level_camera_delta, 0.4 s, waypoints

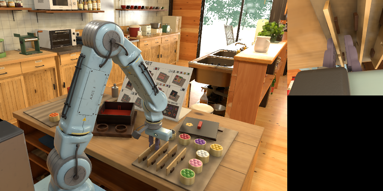R 46 528 811, 0 100 -1, 83 0 -56, 16. Base. Camera 563, 1 36 93, 100 -2 0

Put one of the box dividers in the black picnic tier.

R500500500500500500484
